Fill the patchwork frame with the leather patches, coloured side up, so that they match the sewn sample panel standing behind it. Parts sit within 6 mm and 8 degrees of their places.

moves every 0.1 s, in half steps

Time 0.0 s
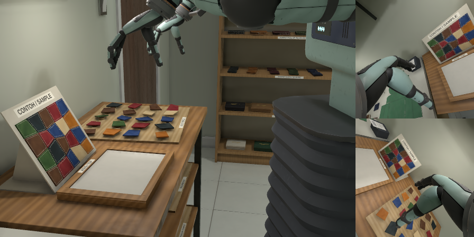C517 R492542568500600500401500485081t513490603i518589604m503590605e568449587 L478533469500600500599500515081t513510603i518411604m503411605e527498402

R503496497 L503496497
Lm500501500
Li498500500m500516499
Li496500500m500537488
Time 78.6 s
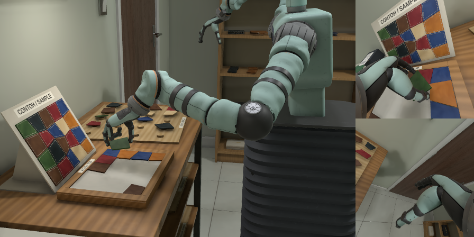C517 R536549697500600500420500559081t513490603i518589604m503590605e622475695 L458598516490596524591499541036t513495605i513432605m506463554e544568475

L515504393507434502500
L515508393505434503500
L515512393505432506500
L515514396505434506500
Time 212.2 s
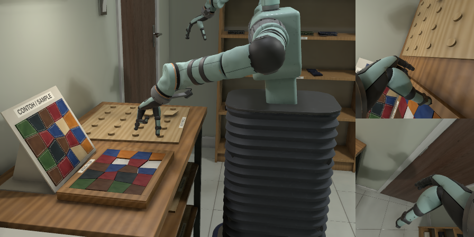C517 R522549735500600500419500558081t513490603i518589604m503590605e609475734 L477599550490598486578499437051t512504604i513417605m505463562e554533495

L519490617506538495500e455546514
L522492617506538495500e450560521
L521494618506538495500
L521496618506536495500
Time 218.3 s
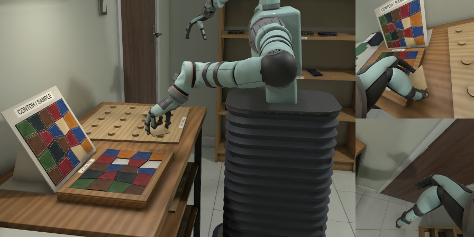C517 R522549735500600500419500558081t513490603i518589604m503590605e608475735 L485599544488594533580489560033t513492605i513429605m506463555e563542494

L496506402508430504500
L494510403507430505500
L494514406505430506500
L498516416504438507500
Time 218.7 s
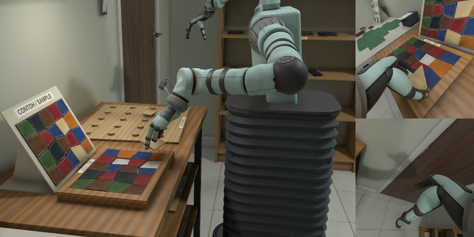C517 R522549735500600500419500558081t513490603i518589604m503590605e608475735 L482601523468591527539487591033t513492605i513429605m506463555e569546495

L498516429502448506500
L499518449501462504500
L501518467500474503500e502534509
L502512483501486502500e506536510
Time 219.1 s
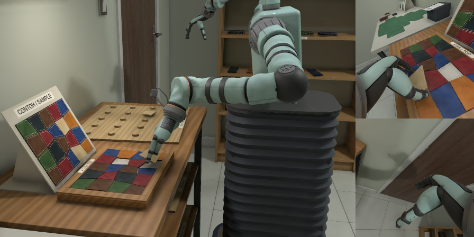C517 R522549735500600500419500558081t513490603i518589604m503590605e608475735 L481605511458589517511486598033t513492605i513429605m506463555e570552496

L501508494e506532510
hold
hold
hold
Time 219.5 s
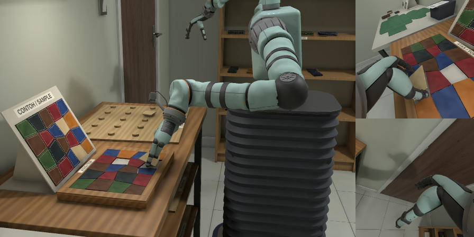C517 R522549735500600500419500558081t513490603i518589604m503590605e608475735 L481606510458589517509486599033t513492605i513429605m506463555e570556497

L503496500500498500500
hold
L505498506497500500500e501512504
L507500512e502522509
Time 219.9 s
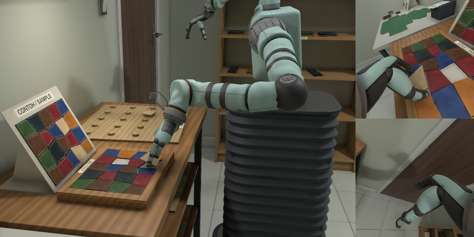C517 R522549735500600500419500558081t513490603i518589604m503590605e608475735 L482606511458589516508487599033t513492605i513429605m506463555e571558498

L506502508497498500500e503526510
L504504502e503524510
L502502496e506520508
L501498494e508520509
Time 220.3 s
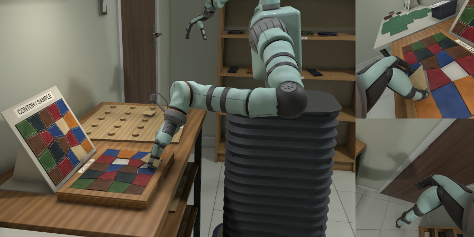C517 R522549735500600500419500558081t513490603i518589604m503590605e608475735 L482608511458590514507488599033t513492605i513429605m506463555e571563500

L502498499491500502500e507530515
L503500503484500503500e507540520
L505500503490500503500e508536519
L507498502
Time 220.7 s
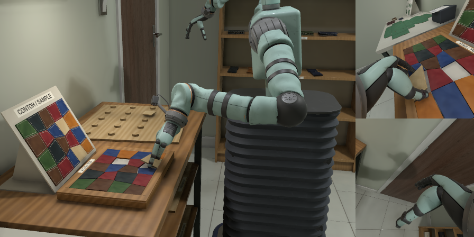C517 R522549735500600500419500558081t513490603i518589604m503590605e608475735 L483608511456590508508495600033t513492605i513429605m506463555e573570504

Le505510506
hold
hold
hold
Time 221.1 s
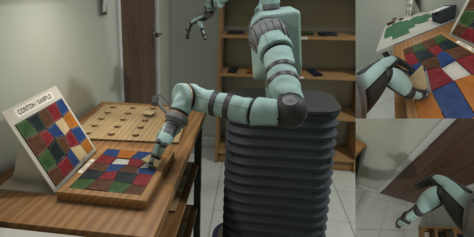C517 R522549735500600500419500558081t513490603i518589604m503590605e608475735 L483608511456590508508495600033t513492605i513429605m506463555e574571504

Lt499497500i500504500
Lt499500500i500499500
Lt500501500
Lt500502500i500498500
Lt500502500i500498500
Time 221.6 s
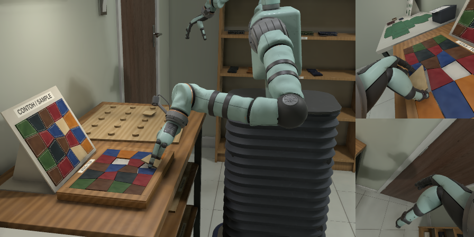C517 R522549735500600500419500558081t513490603i518589604m503590605e608475735 L483608511456590508508495600036t513494605i513427605m506463555e574571504

Lt500503500i500497500
Lt500505500i500496500m500500503
Lm500500505
Lm500500505
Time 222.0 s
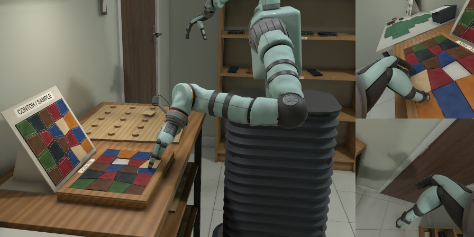C517 R522549735500600500419500558081t513490603i518589604m503590605e608475735 L483608511456590508508495600042t513498605i513423606m506463557e574571504

Li500499500m500500504
Lm500500503
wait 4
L501496502
hold
hold
hold
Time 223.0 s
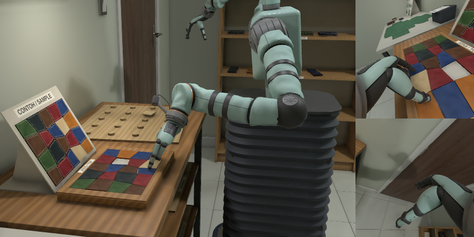C517 R522549735500600500419500558081t513490603i518589604m503590605e608475735 L483608511456590508508495600044t513499605i513422606m506463562e574571504

L502484506500502500500t500499500i500501500e501512507
L500470516499508498500t500495500i500505500m500500499e500522516
L496466542499520498500t500499500i500501500m500500501
L494468570499530498500t500495500i500505500m500500499
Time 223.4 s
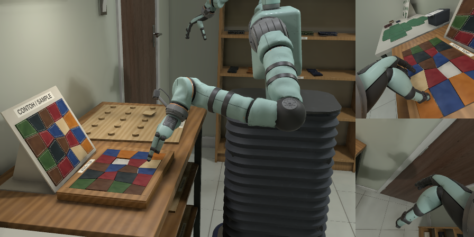C517 R522549735500600500419500558081t513490603i518589604m503590605e608475735 L482603516458590511515495599040t513497605i513425606m506463562e573574506

L490474591497540497500t500501500i500498500m500500501
L489478606496546495500
L489482611497548497500e455496499
L487486610499550496500
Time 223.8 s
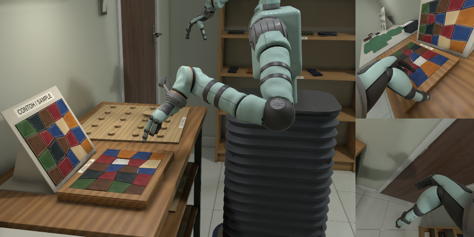C517 R522549735500600500419500558081t513490603i518589604m503590605e608475735 L480599538465591521546497589041t513497605i513424606m505463562e565574507

L487490610499550496500
L489490611497550497500
L490492613497550497500
L489494611499550498500
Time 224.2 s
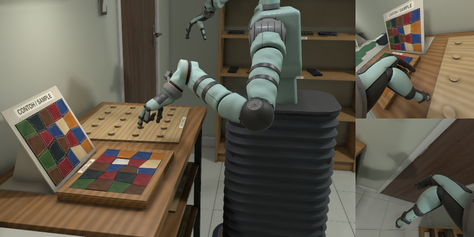C517 R522549735500600500419500558081t513490603i518589604m503590605e608475734 L477598563478593529576498565041t513497605i513424606m505463563e552576511

L487494612497550500500
L488496614496550498500
L488500614496550498500
L487502612497548500500
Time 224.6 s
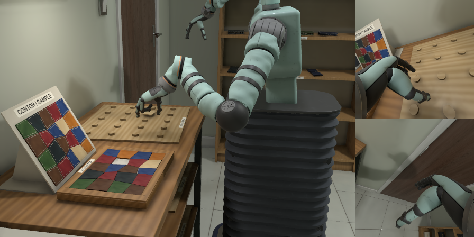C517 R522549735500600500419500558081t513490603i518589604m503590605e609475734 L475598588491595531595499533041t513497605i513424606m505463563e537579521

L487502612497550500500
L489504611497550500500
L490506613498548501500
L489510611498548501500
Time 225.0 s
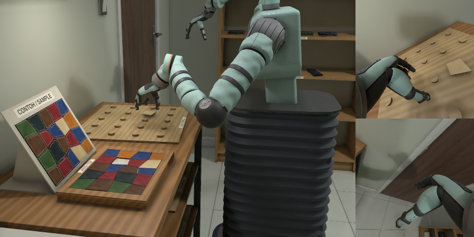C517 R522549735500600500419500558081t513490603i518589604m503590605e609475734 L472600614502596530600499496041t513497605i513424606m505463563e524581534

L490514594497542503500
L493514573500532503500
L495514551501522502500
L497514528500514500500
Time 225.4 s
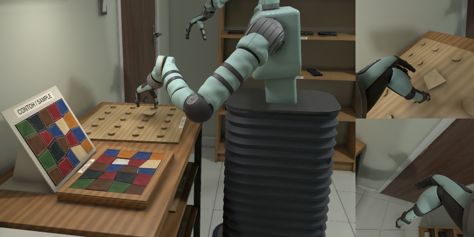C517 R522549735500600500419500558081t513490603i518589604m503590605e609475734 L470603631508596526596500471041t513497605i513424606m505463563e517581545

L499510511
L501506504501502502500
hold
hold
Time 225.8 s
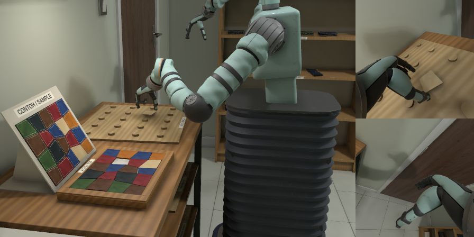C517 R522549735500600500419500558081t513490603i518589604m503590605e609475734 L470605633509596526595500468041t513497605i513424606m505463563e517581546

hold
hold
hold
L502498496
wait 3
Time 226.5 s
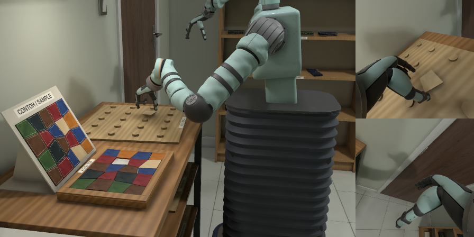C517 R522549735500600500419500558081t513490603i518589604m503590605e609475734 L470605632509596526595500468041t513497605i513424606m505463563e517581546

L504510507t500496500i500504500
L507524515
L507524515i500504500
L505518509t500497500i500504500
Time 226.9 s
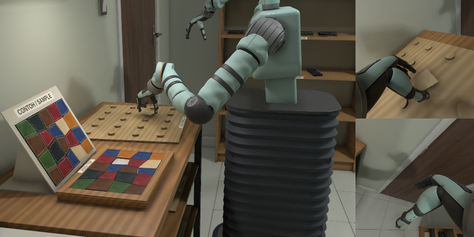C517 R522549735500600500419500558081t513490603i518589604m503590605e609475734 L471610635509596526595500468036t513494605i513427606m505463563e518583548

L503512503t500497500i500504500
L503504500i500504500
Lt500497500i500504500
Lt500497500i500504500
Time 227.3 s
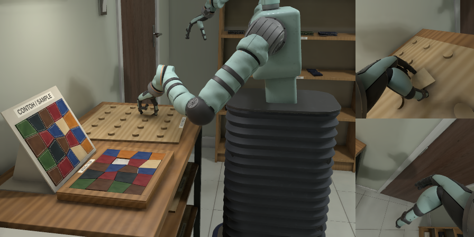C517 R522549735500600500419500558081t513490603i518589604m503590605e609475734 L471612636509596526595500468031t513491605i513432606m505463563e519584549

Lt500496500i500505500
Lt500496500i500505500
Lt500496500i500506500
Lt500499500i500502500
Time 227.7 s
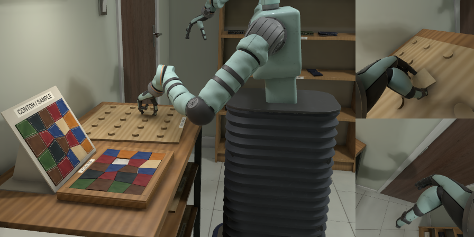C517 R522549735500600500419500558081t513490603i518589604m503590605e609475734 L471612636509596526595500468026t513489605i513436606m505463563e519584549

Lt500495499i500505499m500500499
Lt500493499i501506499m500500497
Lt500491499i501508499
L500496497m500500497
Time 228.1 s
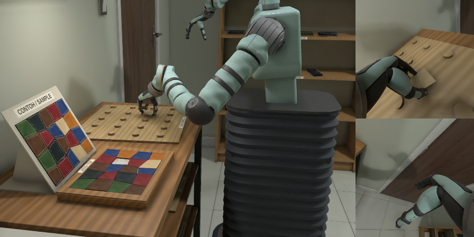C517 R522549735500600500419500558081t513490603i518589604m503590605e609475734 L471612636509596526595500468025t513488604i513437605m506463560e519584549

L500484497m500500497
L499468496
L486454477493502501500m500500497
L473446455487504503500e469456476
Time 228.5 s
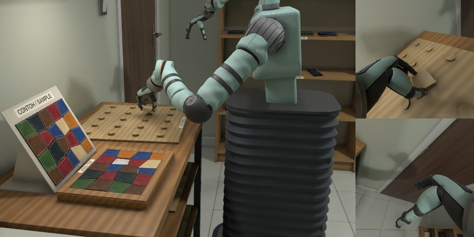C517 R522549735500600500419500558081t513490603i518589604m503590605e609475734 L469606633508597524594500467024t513487604i513437606m506463557e516581548

L460450437484506506500e470448465
L450460425480508507500t501493499m500500498
L445470416477510506500
L446476417478510508500
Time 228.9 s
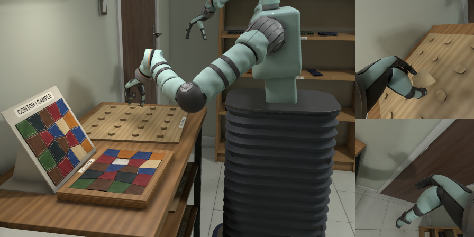C517 R522549735500600500419500558081t513490603i518589604m503590605e609475734 L458597617505600509592499462024t513487604i513437606m506463555e511570539

L454482429481508508500
L464486444484506506500
L478492464490504503500
L488496479494502502500
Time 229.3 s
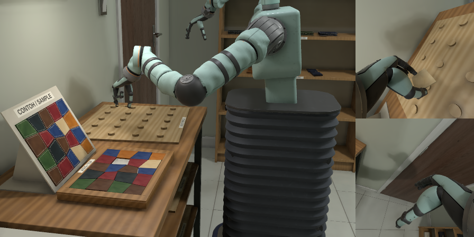C517 R522549735500600500419500558081t513490603i518589604m503590605e609475734 L450595604501600497590498457024t513487604i513437606m506463554e510564534

L494496490
L499496496498500501500
hold
hold
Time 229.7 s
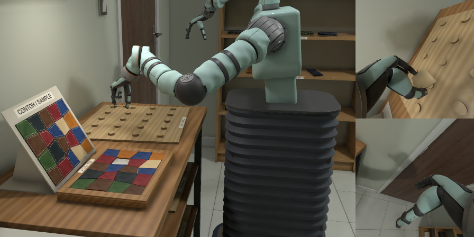C517 R522549735500600500419500558081t513490603i518589604m503590605e609475734 L449595603500600495590498457024t513487604i513437606m506463554e510564533

hold
hold
L503498500
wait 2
L503496500 B500500499
B497504492
B493512480
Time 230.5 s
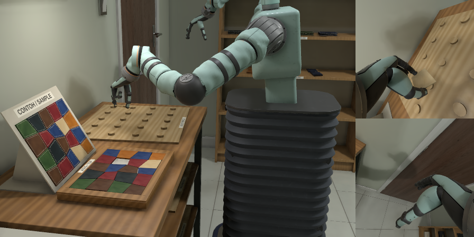C517 R523550736500600500419500559081t513490603i518589604m503590605e610475733 L449595604500600495590498456024t513487604i513437606m506463554e510564534

B488521466
B484528454
B481535444
B478540436
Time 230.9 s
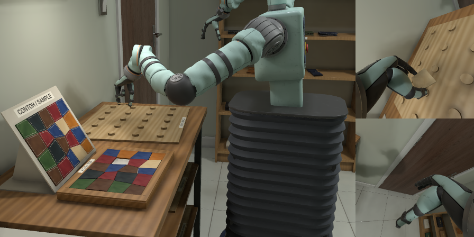C517 R543549731500600500428500569081t513490603i518589604m503590605e629474717 L452595610499600495583498444024t513487604i513437606m506463554e502564532

B477543430
B477544428
B477543430
B478540434
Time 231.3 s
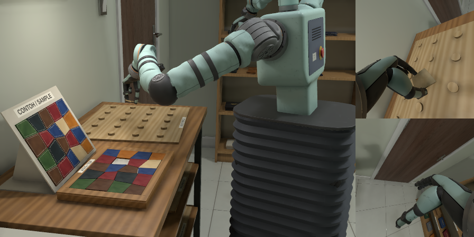C517 R573549717500600500445500583081t513490603i518589604m503590605e653475686 L457595620498600496569498427024t513487604i513437606m506463554e489564534

B480536440
B483531449
B487524461
B492515475
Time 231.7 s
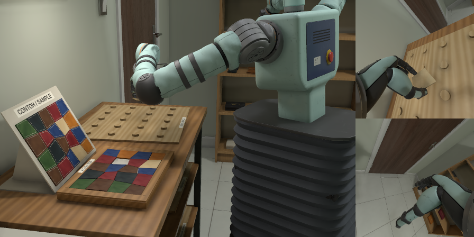C517 R592549703500600500459499591081t513490603i518589604m503590605e666475661 L462595626498600496556498417024t513487604i513437606m506463554e480564536

B496507489
hold
hold
hold
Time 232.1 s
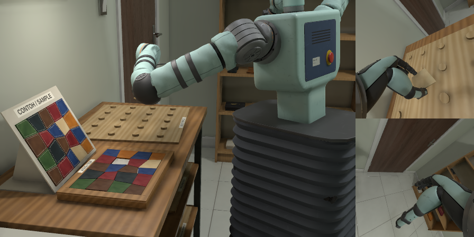C517 R594549703500600500461500592081t513490603i518589604m503590605e668475657 L463595628498600496555498416024t513487604i513437606m506463554e479564537

hold
hold
hold
hold
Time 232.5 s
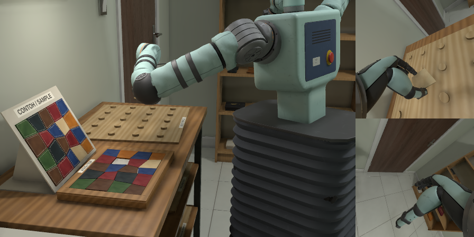C517 R594549702500600500461500592081t513490603i518589604m503590605e668475657 L463595627497600496555498416024t513487604i513437606m506463554e479564536

hold
L501496486500508500500
L500496466500520500500
L498498442497534500500
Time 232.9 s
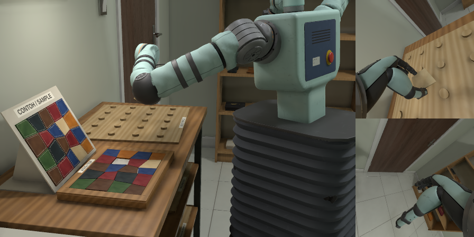C517 R594549703500600500461500592081t513490603i518589604m503590605e668475657 L463595624497600496548498412024t513487604i513437606m506463554e479563532

L497498422497546500500
L499500405497556500500
L498500395497562500500
L495500392497566500500e520470415
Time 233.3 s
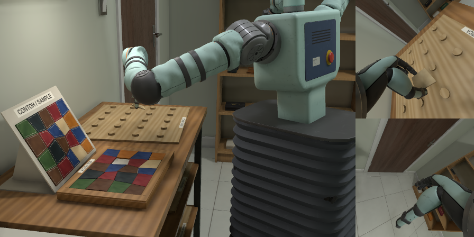C517 R594549702500600500461500592081t513490603i518589604m503590605e668475657 L462595604495600495509496401024t513487604i513437606m506463554e481557512

L497500393497566500500e523476428
L497500393496566501500e522474440
L497500393496566501500e522474448
L497502393496566501500
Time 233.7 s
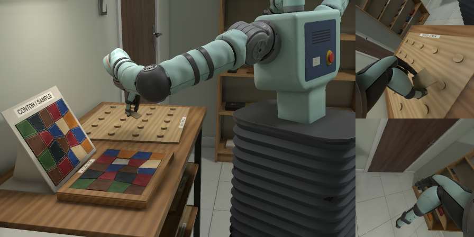C517 R594549702500600500461500592081t513490603i518589604m503590605e668475657 L461596581491600497460494409024t513487604i513437606m506463554e487551497

L498504392496566501500
L498504392498566501500
L498504392498566501500
L498506392497566503500
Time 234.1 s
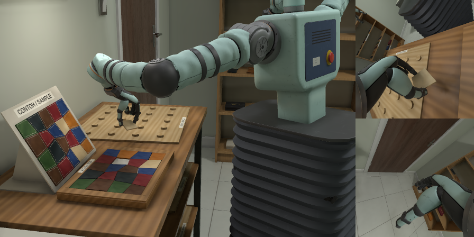C517 R594549702500600500461500592081t513490603i518589604m503590605e668475657 L460597557489599502421492439024t513487604i513437606m506463554e491545489

L497510390497566503500
L497512390497566503500
L497512393498564504500
L499516405498558504500
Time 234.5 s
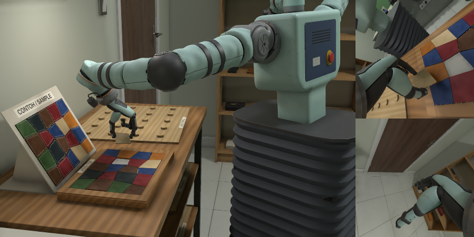C517 R594549702500600500461500592081t513490603i518589604m503590605e668475657 L459600534488599508402489484024t513487604i513437606m506463554e495541484

L499518420497548503500
L499518443497534500500
L502516465498522501500
L502512480498512501500
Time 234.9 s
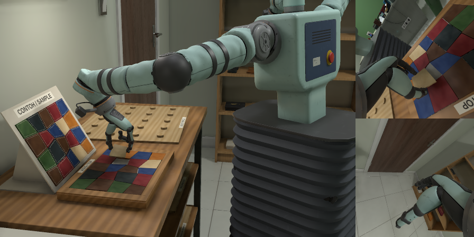C517 R594549702500600500461500592081t513490603i518589604m503590605e668475657 L459604521489599511401488512024t513487604i513437606m506463554e497541481

L504506492
L503502497
L502498499498500501500
hold
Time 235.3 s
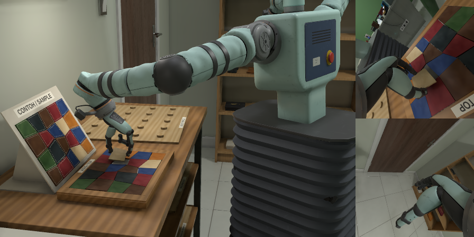C517 R594549702500600500461500592081t513490603i518589604m503590605e668475657 L459606520490599510402488514024t513487604i513437606m506463554e498542481

hold
L509500495497500500500e503506497
L514504491496500501500
L509506492
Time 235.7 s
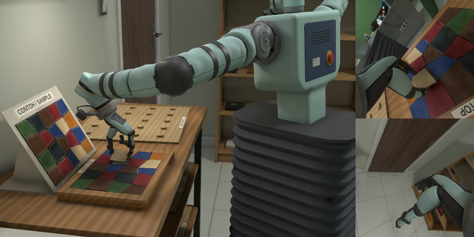C517 R594549702500600500461500592081t513490603i518589604m503590605e668475657 L460607519489599508402488514024t513487604i513437606m506463554e498543481

L505504496
L504502499
L507500499500500497500
L504500499498500488500
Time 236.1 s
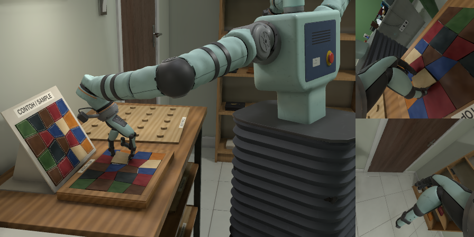C517 R594549702500600500461500592081t513490603i518589604m503590605e668475657 L461608518490599508402489514024t513487604i513437606m506463554e499544480

L497500500497500481500
L496498495500500487500
L499496493
L502496493
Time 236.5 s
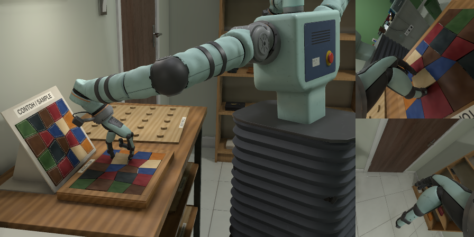C517 R594549702500600500461500592081t513490603i518589604m503590605e668475657 L460608517499600507401498514024t513487604i513437606m506463554e496543483

hold
hold
hold
Lt501495500i500506499m500499500
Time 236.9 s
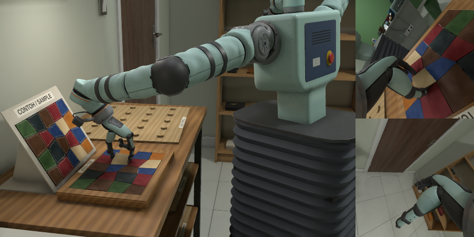C517 R594549702500600500461500592081t513490603i518589604m503590605e668475657 L461608517499600507401498514024t513487604i513437606m506463554e496543483

Lt500498500i500502500m500499500
Lt500501500i500499500m500501500
Lt500501500m500501500
Lt500502500i500498500
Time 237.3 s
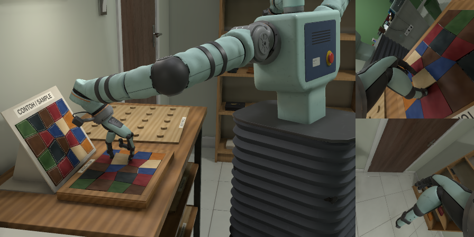C517 R594549702500600500461500592081t513490603i518589604m503590605e668475657 L461608517499600507401498514027t513489604i513436606m506464554e496543483

Lt500502500i500498500
Lt500506500i500493500m500500501
Lt500505500m500500504
Lt500502500m500500505
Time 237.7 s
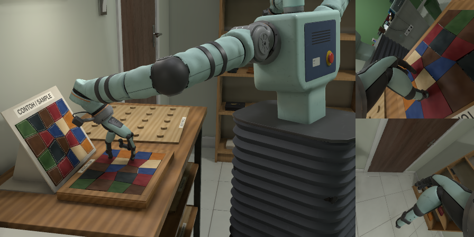C517 R594549702500600500461500592081t513490603i518589604m503590605e668475657 L460608517499600507401498514034t513494605i513430606m506464557e496543483

Lm500500505
Lm500500504
Lm500500503
hold
hold
